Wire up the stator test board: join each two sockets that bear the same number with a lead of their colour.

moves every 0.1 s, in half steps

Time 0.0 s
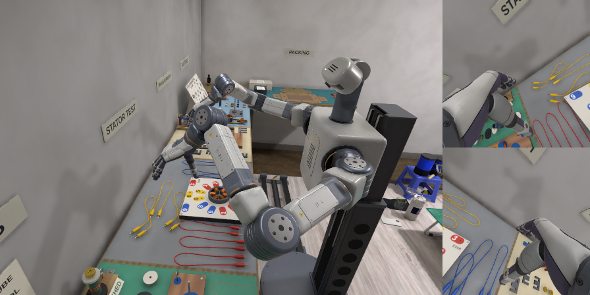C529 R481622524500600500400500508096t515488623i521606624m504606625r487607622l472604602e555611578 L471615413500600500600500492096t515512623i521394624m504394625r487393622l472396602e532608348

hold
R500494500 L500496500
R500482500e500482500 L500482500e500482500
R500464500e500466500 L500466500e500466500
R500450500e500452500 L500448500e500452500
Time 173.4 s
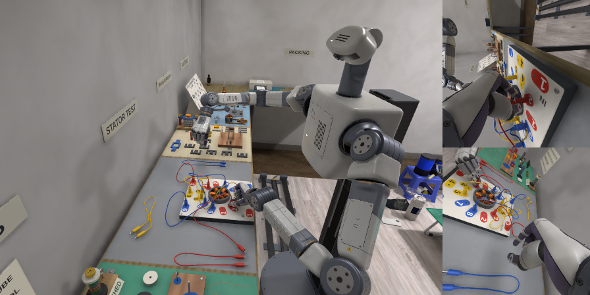C529 R485648523500600500466500406008t515530625i515563625m506543574r490540566l479539559e561606583 L518675451430567525467500406001t513464624i516441626m506455563r491459557l478459552e581643346

L500496502t501504499i500495499
Lt501506500m500502503r499501502l500500502
Lm500501507r499501506
Lt501502501i499500500m500499506l501501505
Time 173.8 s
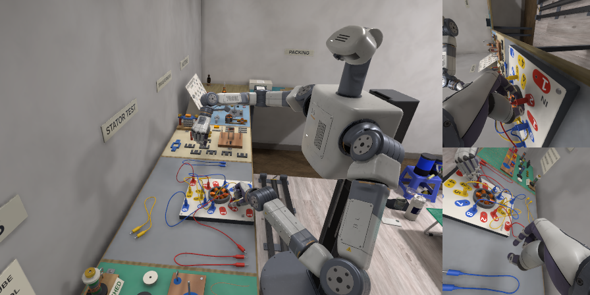C529 R484648523500600500466500406008t515530625i515563625m506543574r490540566l479539559e561606583 L519675451430567525467500406009t514470624i516436625m506457567r490460561l478460554e581643346

L505496497m500500504r500500503l500500503
L517486492i500501500m500500502r500500502l500500503
L527468490497502496500m500500502r500500502l500500502
L530446489489506488500m500500502l501501503e481480490
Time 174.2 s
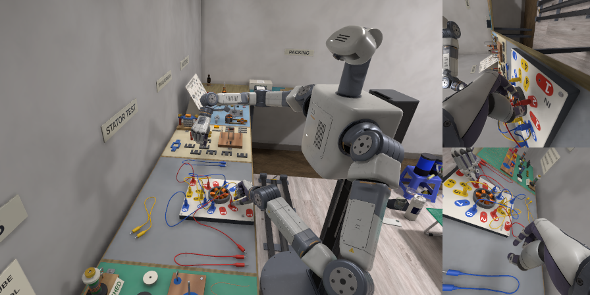C529 R484648523500600500466500406008t515530625i515563625m506543574r490540566l479539559e561606583 L522671450431568525466500406008t515469625i515436625m506456570r490460564l478461558e582642344

L520436490482514475500m500500502r500500502l500500502e444466496
L506438491478522462500m500500502r500500502l500500501e408452507
L494448491474530452500m500500502e392446521
L490452492473532449500m500500502
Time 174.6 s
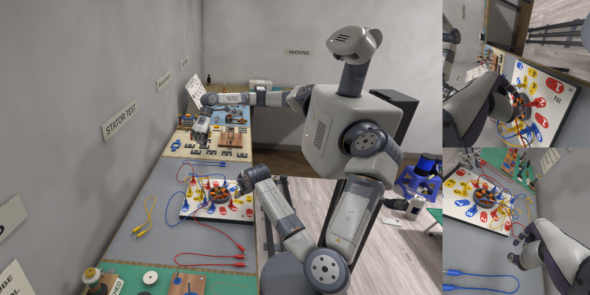C529 R484648523500600500466500406008t515530625i515563625m506543574r490540566l479539559e561606583 L524660447455587521451496413008t515469625i516436625m507457573r490460566l478461559e568634345

L490454490475532448500
L492464479477530448500
L490472471477528450500
L487476466475526450500
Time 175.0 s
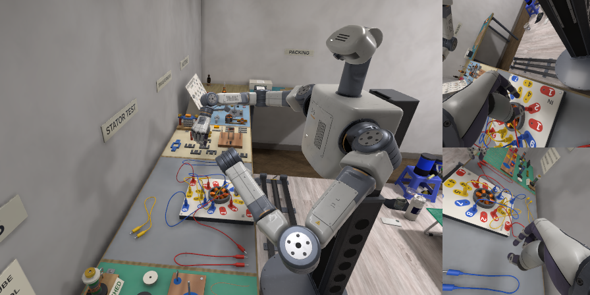C529 R484648523500600500466500406008t515530625i515563625m506543574r490540566l479539559e562606583 L524654443490599512434503425008t515469625i516436625m507457574r490460566l478461559e552626353

L485482458472528447500
L484488442466532436500e438458556
L483496430461534431500e436440554
L482502422458530435500e440430547
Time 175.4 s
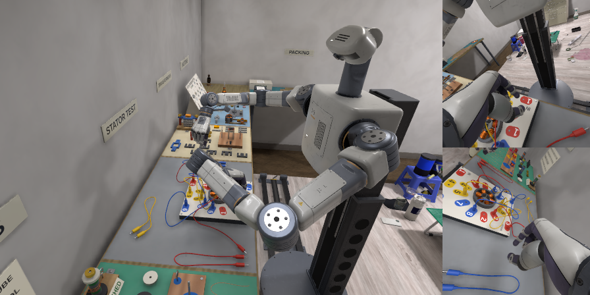C529 R484648523500600500466500406008t515530625i515563625m506543574r490540566l479539559e562606583 L523652432527596491424516436008t515469625i516436625m507457574r490460566l478461559e540617363

L485512421458524447500e453434539
L491524420461520461500e461434531
L495538427466518474500e471440527
L499554437471516488500e479462525
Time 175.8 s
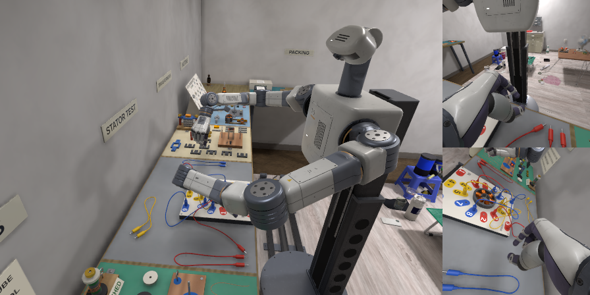C529 R484648523500600500466500406008t515530625i515563625m506543574r490540566l479539559e561606583 L521656414550577460421522443008t515469625i516436625m507457574r490460566l478461559e532605369

L502568451474514501500e488486521
L506578468478516513500e490492522
L508582478486516521500e491484516
L509576484496512528500e496482499
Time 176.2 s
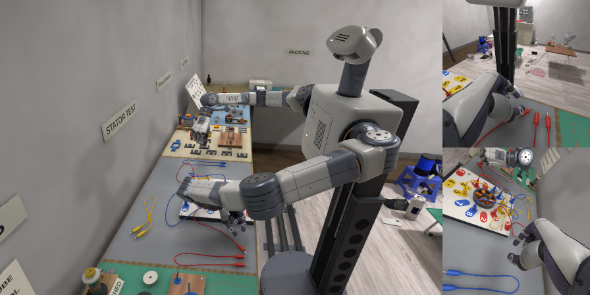C529 R484648523500600500466500406008t515530625i515563625m506543574r490540566l479539559e562606583 L522671408539575446414508449008t515469625i516436625m507457574r490460566l478461559e530602373

L508556488501506526500
L505530493502502518500
hold
hold
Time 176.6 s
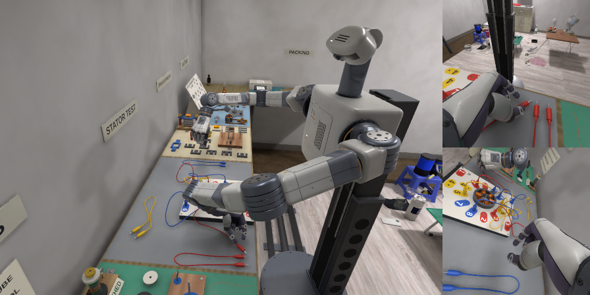C529 R484648523500600500466500406008t515530625i515563625m506543574r490540566l479539559e561606583 L523677406530579446413500451008t515469625i516436625m507457574r490460566l478461559e530600371

hold
hold
L506516491
L512532481
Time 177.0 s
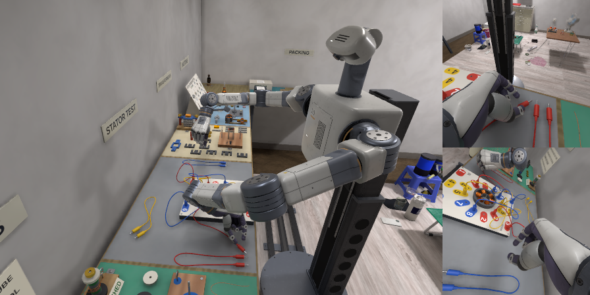C529 R484648523500600500466500406008t515530625i515563625m506543574r490540566l479539559e561606583 L523678405530579446413500451008t515469625i516436625m507457574r490460566l478461559e531601371

L512540481
L506532489t500494500i500505500
L502520498
L500512500i500505500
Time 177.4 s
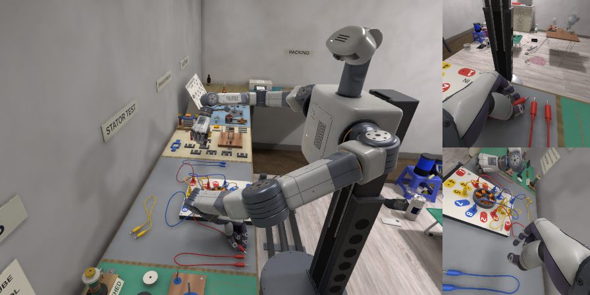C529 R484648523500600500466500406008t515530625i515563625m506543574r490540566l479539559e561606583 L524684403530579446413500451003t516466625i516440626m507457574r490460566l478461559e532604370

Lt499494500i500503500
Lt499495498i501504499
Lt499488496i502510497m500500498r500500497l501500498
Lt500483493i503516494m500500497
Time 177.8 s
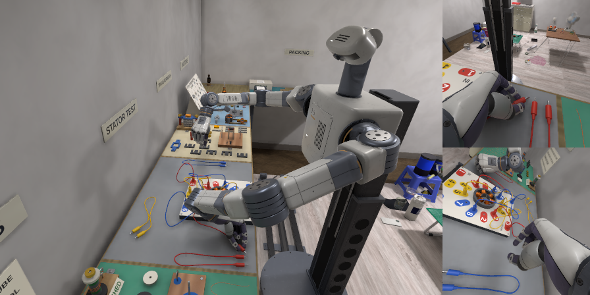C529 R484648523500600500466500406008t515530625i515563625m506543574r490540566l479539559e562606583 L524684404530579446413500451000t517464625i516441626m507457573r490460565l479461558e532605370

Lt499483493i502517493m500500497r500500497l501499497
L502494498t499483494i502518493m500500497r500500497
L500476500502498502500m500500497r500500497l500500498
L499452504506496509500t501486495i503514495m500500497r500500497l500500498e502458469
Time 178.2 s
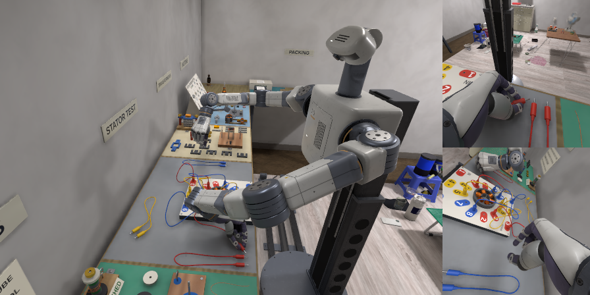C529 R484648523500600500466500406008t515530625i515563625m506543574r490540566l479539559e561607583 L524682403530579447413500450000t515463624i516442625m507456570r490460562l479460556e532604369

L499428506510492518500t502491497i502509497m500500497r500500497l500500498e509436447
L502404508514488530500i501508497m500500497l500499498e523420424
L502380512520484539500t502492498m500500497r500499497l500499498e538412408
L498374529524482544500t502490497i501510497m500500497l500499498e542414418
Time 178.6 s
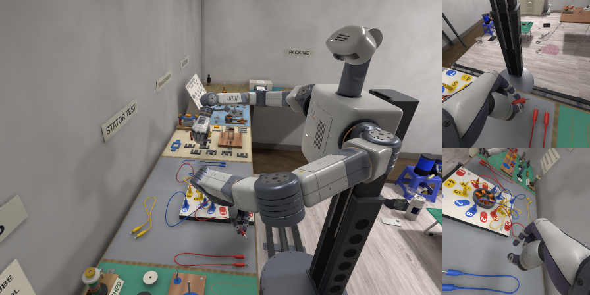C529 R484648523500600500466500406008t515530625i515563625m506543574r490540566l479539559e562606583 L524665406518588456418489444000t515464624i516441625m507456566r490460559l479459553e536590356

Re500500500 L491380555526480546500t502489496i502511496l500499498e535424442
L486412587526480546500t502487496i502513496m500499498r499499499e517446476
L479448613524480546500t502485495i502515495e496466509
L476474628524480546500t503484495i503516494r500499499e483482526
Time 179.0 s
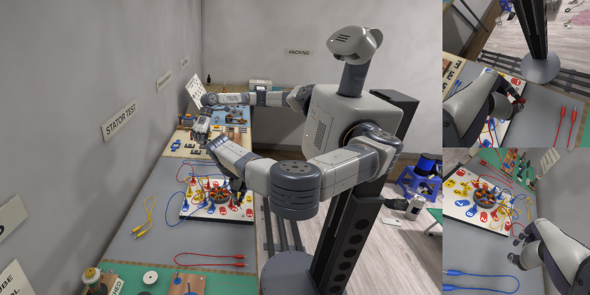C529 R484648523500600500466500406008t515530625i515563625m506543574r490540566l479539559e561606583 L521647421493596473432476431000t515463624i516442626m507455563r490458557l478458551e540578350

L475488634526480546500t503483494i503517493r500499499e475490538
L475492634526480548500e470486551
L475496634526482548500r500499499e467488558
L474496636527482550500e464488573
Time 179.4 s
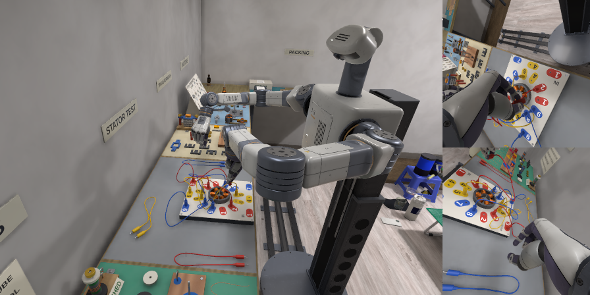C529 R484648523500600500466500406008t515530625i515563625m506543574r490540566l479539559e561606583 L514645451462592487453469417000t515463624i516442625m507455563r490457556l478458551e534575359

L474498638527480550500
L473508634525480550500
L473524632524482548500
L474554610526482548500
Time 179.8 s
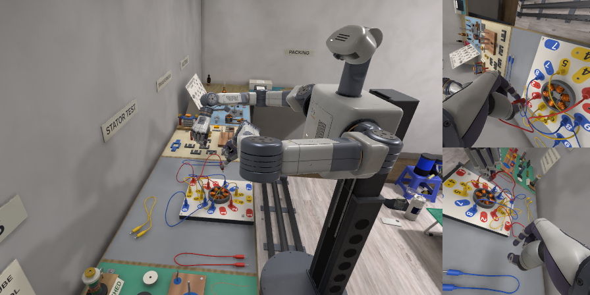C529 R484648523500600500466500406008t515530625i515563625m506543574r490540566l479539559e561606583 L508645474439579494472471408000t515463624i516442625m507455563r490457556l478458551e527577377

L477588576526482546500
L484608540523484542500
L489602515518486535500
L495584503511490524500
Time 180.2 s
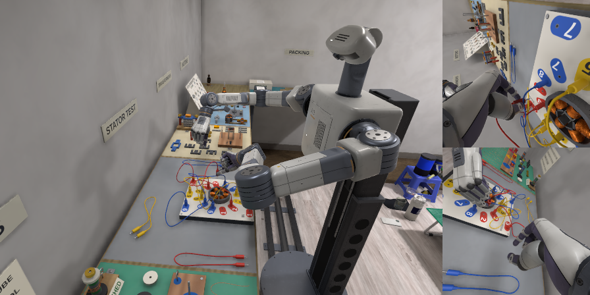C529 R484648523500600500466500406008t515530625i515563625m506543574r490540566l479539559e561606583 L504663485420559497490482402000t515463624i516442625m507455563r490457556l478458551e528604385

L496564499505496513500t501483494
L498544500t501485495i502514495
Lt501490497i502509497m500500499
Lt501492498i501508498
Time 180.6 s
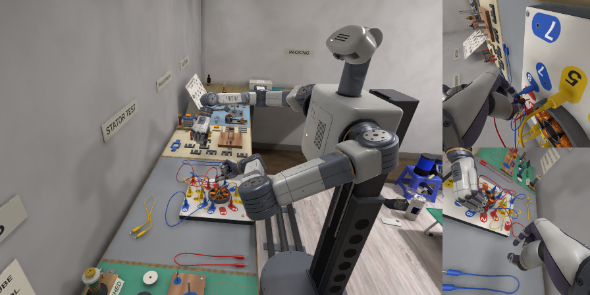C529 R484648523500600500466500406008t515530625i515563625m506543574r490540566l479539559e562606583 L504671485417556497491483402000t514463624i516442626m507455563r490457556l478458551e531613385

Lm499500500
Lm500500501r500500501
L498502500502500500500t501491497
L498502498510498498500
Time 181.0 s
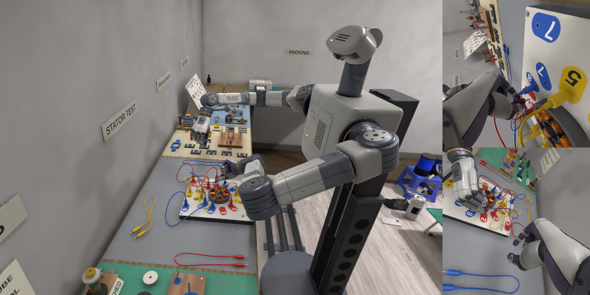C529 R484648523500600500466500406008t515530625i515563625m506543574r490540566l479539559e562606583 L504671485418557498491483402000t514463624i516441626m507455563r490457556l478458551e531613385

L499502496517498494500
L501502494523498491500
L501502496525500491500
L500506498517500494500e513518477
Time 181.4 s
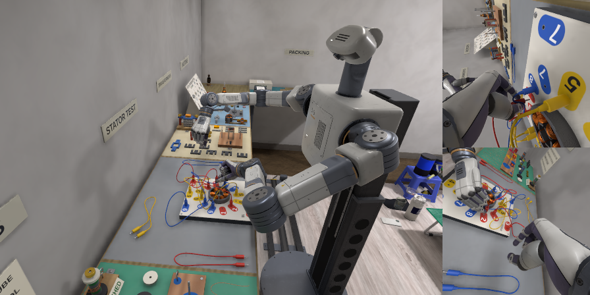C529 R484648523500600500466500406008t515530625i515563625m506543574r490540566l479539559e562606583 L504671484420560504492497400000t514463624i516441626m507455563r490457557l478458551e534618379

L500508500
L500512502
L500512500
L500510500
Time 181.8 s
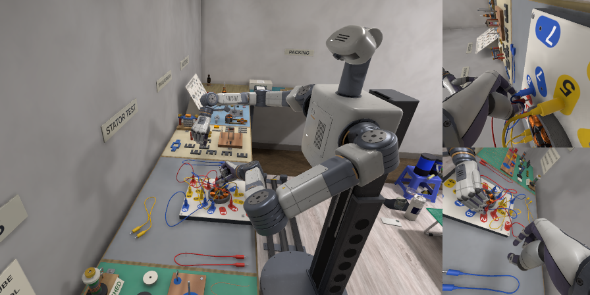C529 R484648523500600500466500406008t515530625i515563625m506543574r490540566l479539559e562606583 L504673485421561506492500400000t514463624i516441626m507455563r490457557l478458551e535620378

L498508498
L498506500
L498506498t502490497i502511496
L500508498t502489497i502512496
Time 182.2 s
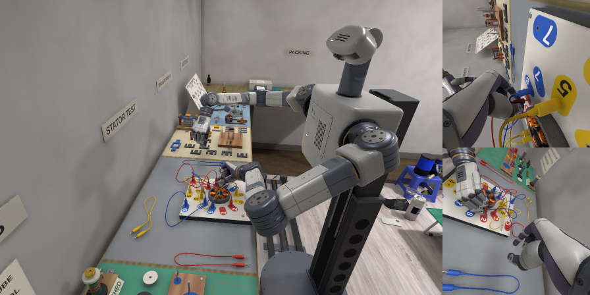C529 R484648523500600500466500406008t515530625i515563625m506543574r490540566l479539559e562606583 L504674485421561507492500400000t514463624i516441626m507455563r490457557l478458551e536620378

L500510498500500498500t502487496i502514495r499500499
L498510498t503485495i503516494m500500499
L498510498t503484495i503517494
L497510496t504483494i503519493
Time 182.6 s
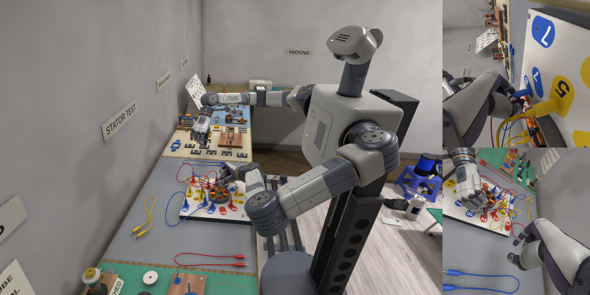C529 R485648523500600500466500406008t515530625i515563625m506543574r490540566l479539559e562606583 L504675485421561507492500400000t513462624i516441626m507455563r489457556l478458551e536621378

L497512496t504483494
Lt503488496i502515495m500500502r500500502l501501501
Lt503497499i501505498m500500504r501502506l501501504
Lt502505500i500498499m500502508l500501505
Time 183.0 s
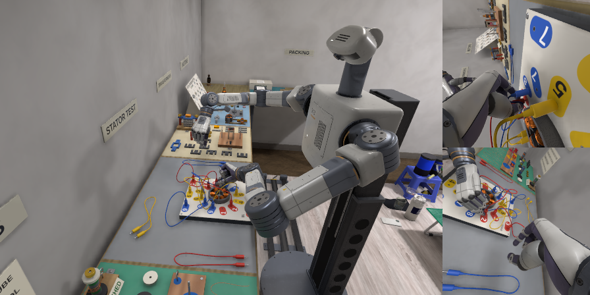C529 R485648523500600500466500406008t515530625i515563625m506543574r490540566l479539559e562606583 L504675484421561507492500400000t513463624i516441626m507456565r490459560l479459554e536621378

Lt502506500i500497499m499501507r500502507l500501504
Lt502506500m499500506
Lm499500506r500500504l500500502
L490494502498500492500t501501500m500500506l500500502
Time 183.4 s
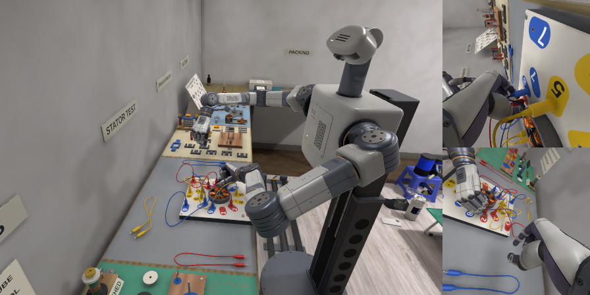C529 R485648523500600500466500406008t515530625i515563625m506543574r490540566l479539559e561606583 L504676484421561507492500400005t514468624i516438625m506457570r490460565l478460557e536621378

L485484505499500484500m500499507
L485484505499500486500m500499507
Li500501500m500499505l501501501
L500498500m500500499
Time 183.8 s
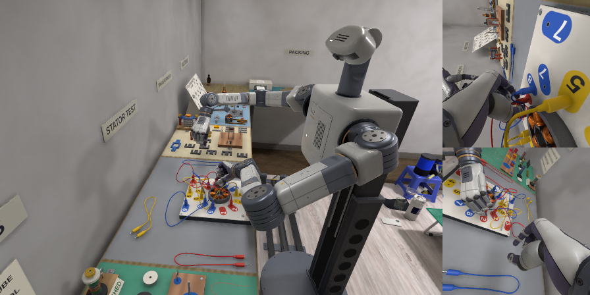C529 R484648523500600500466500406008t515530625i515563625m506543574r490540566l479539559e562606583 L502674485426567506491500400006t515468624i516438625m506456578r490460566l479461559e533616379

Lm500500498
hold
L500500500m500500499
L502500500m500500499
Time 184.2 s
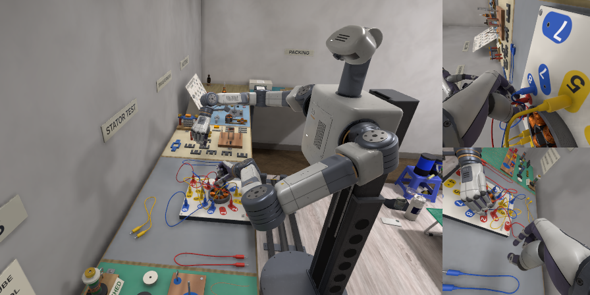C529 R484648523500600500466500406008t515530625i515563625m506543574r490540566l479539559e561606583 L502673485426567506491500400006t515468624i516439625m506456575r490460566l479461559e533616379

L504500497t500496500i500504500
hold
hold
L500500500500500498500t500495499i501505499
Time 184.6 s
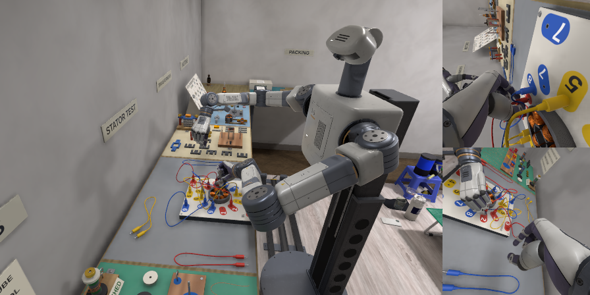C529 R484648523500600500466500406008t515530625i515563625m506543574r490540566l479539559e562606583 L503673485426567506491500400003t515466624i516441626m506456575r490460566l479461559e533616378

Lt502480493i504520492m500500497r500500498l500500498
Lt504466484i507533483r500500497
L500504500t505462480i507537478m500500497l501500497
L499512496498498498500m500500497r500500497
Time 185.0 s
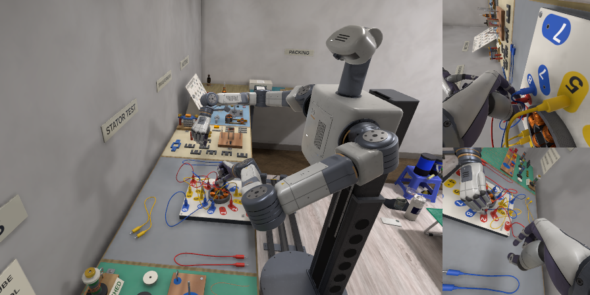C529 R484648523500600500466500406008t515530625i515563625m506543574r490540566l479539559e562606583 L503673485427568506491500400000t515464624i516443625m506456572r490460564l479461557e533616379

L497520495m500500497r500500497l501499498
L496528493497498496500t506463480i508537478m500500497l500500498
L496532493m500500497r500500497l500500498
L496530491
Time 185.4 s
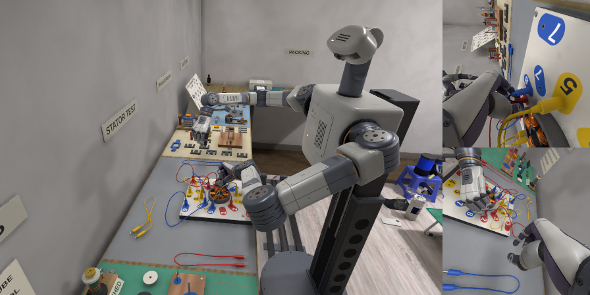C529 R485648523500600500466500406008t515530625i515563625m506543574r490540566l479539559e562606583 L503676485427568506492500400000t513462623i516442625m506456568r491460561l479461554e534617379

L496520493i508538477m500500497r500500497l500499498
L497510495
L498502498498500500500
L498496500500500502500m500500497r499499498l500499499
